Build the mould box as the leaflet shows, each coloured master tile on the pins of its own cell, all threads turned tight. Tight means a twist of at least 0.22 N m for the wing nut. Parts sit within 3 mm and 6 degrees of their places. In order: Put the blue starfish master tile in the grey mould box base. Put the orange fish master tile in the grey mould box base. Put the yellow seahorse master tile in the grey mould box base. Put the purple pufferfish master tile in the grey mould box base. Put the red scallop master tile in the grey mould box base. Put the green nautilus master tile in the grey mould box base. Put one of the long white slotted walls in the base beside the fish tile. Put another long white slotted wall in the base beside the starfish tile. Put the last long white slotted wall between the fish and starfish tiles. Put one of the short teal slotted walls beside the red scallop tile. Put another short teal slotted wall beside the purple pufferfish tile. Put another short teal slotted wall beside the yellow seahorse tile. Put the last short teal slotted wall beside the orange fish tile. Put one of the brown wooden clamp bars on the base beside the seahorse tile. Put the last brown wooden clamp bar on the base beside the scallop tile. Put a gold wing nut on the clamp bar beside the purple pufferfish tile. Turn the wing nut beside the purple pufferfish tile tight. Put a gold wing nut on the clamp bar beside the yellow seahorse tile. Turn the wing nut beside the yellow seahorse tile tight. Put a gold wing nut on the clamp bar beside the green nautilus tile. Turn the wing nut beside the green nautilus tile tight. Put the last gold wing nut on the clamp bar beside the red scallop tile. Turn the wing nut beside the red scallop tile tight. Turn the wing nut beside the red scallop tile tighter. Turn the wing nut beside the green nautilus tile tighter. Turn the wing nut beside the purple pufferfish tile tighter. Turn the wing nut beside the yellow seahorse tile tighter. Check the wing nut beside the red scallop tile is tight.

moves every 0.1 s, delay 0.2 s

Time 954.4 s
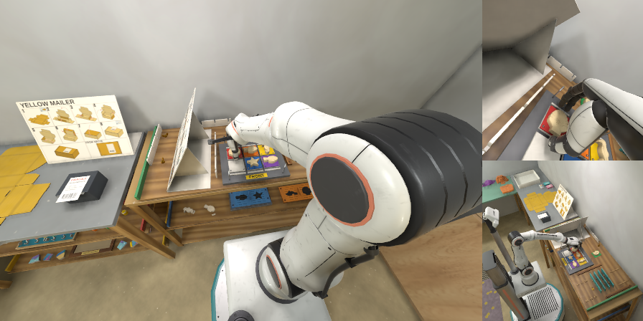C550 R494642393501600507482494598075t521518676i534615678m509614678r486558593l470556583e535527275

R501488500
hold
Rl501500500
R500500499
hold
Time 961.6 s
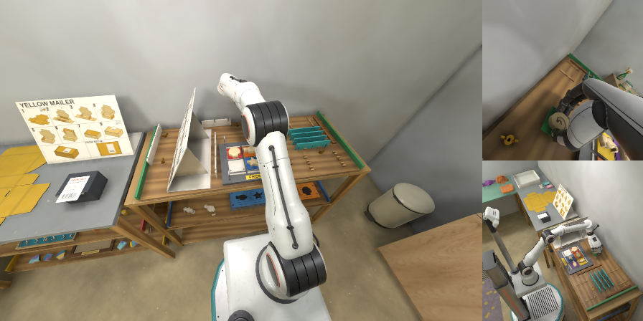C550 R519643443500600500598500521038t522535677i534593678m509596678r486559581l469558573e517558334

R488482457499528500500
R486493451499532500500t501518496
R485500449498534500500m500490497
R485500449498534500500
R485500449497534500500
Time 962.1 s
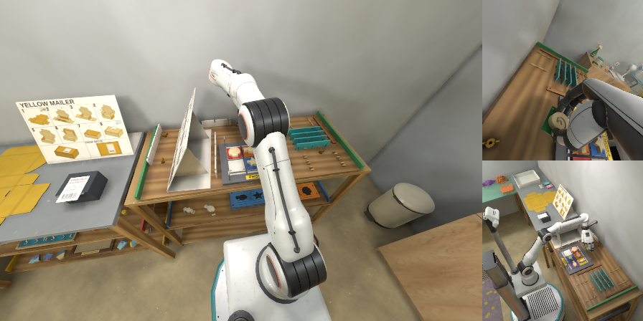C550 R513630425500600502598501480038t522536676i534593678m508596678r486561579l469559572e515553329

R486501449497534500500
R487501449497533501500
R487501448498534501500
R487501449498533501500
R487504452497531501500
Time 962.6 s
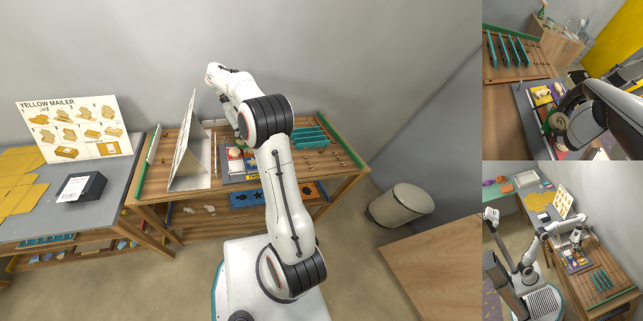C550 R505630398501600502566501425038t522536676i534593678m509596678r486561579l469559572e516548323

R490511461497525501500
R493517470498519501500
R496518482498512501500
R499515492
R501509497
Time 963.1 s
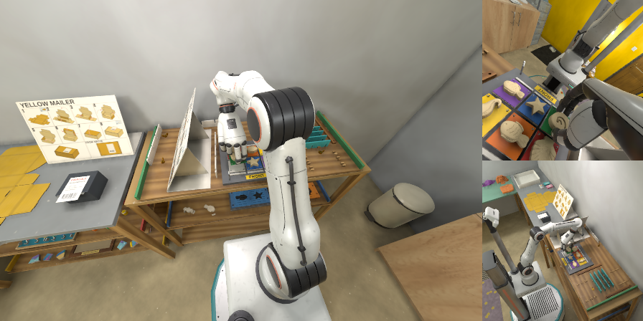C550 R499634376501600501521501402038t522536676i534593678m509596678r486561579l469559572e520540314

R501503499500500501500
hold
hold
R501500497500499501500
R500502496500498502500
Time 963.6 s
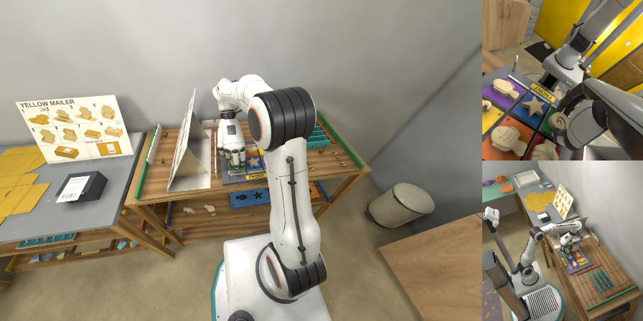C550 R498639374501600500517500401038t522536676i534593678m509596678r486561579l469559572e521541315

R500503497
R500504499
R500504499
R501504499
R501504499
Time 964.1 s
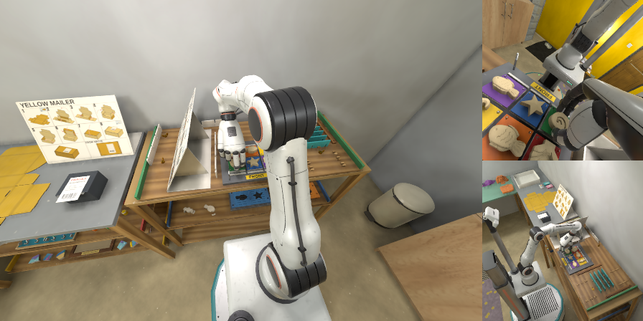C550 R498641373499600500519500402038t522536676i534593678m509596678r486561579l469559572e521540314

R501505499
R501502499
hold
hold
Rt500509498i499496499m500495498
